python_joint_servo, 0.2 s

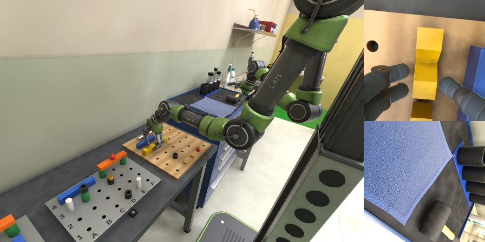R joints 31 -20 137 0 -108 -1, 382 -395 1094, 65 -37 -67, 58 -34 74, 126, tips 0 -75 146, 12 74 147, -12 74 147. L joints -9 6 81 -14 -49 -168, 563 181 897, 0 11 -99, 100 0 0, 32, tips 0 25 145, 12 -24 146, -12 -24 146. Torso joints 802. Base. Camera 80 728 1439, 45 -76 -47, -82 -56 11
right.servo_j([0.533, -0.357, 2.382, 0.007, -1.884, -0.009])
right.gripper.move(0.126)
right.move_thumb(0.000, -0.075, 0.146)
right.move_index(0.012, 0.074, 0.147)
right.move_middle(-0.012, 0.074, 0.147)
left.servo_j([-0.153, 0.103, 1.414, -0.243, -0.849, -2.925])
left.gripper.move(0.032)
left.move_thumb(0.000, 0.025, 0.145)
left.move_index(0.012, -0.024, 0.146)
left.move_middle(-0.012, -0.024, 0.146)
torso.move(0.802)
base.move(0.000, 0.000, 0.000)

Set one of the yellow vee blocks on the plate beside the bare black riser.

left.servo_j([-0.152, 0.104, 1.393, -0.247, -0.826, -2.920])
left.move_middle(-0.012, -0.023, 0.146)
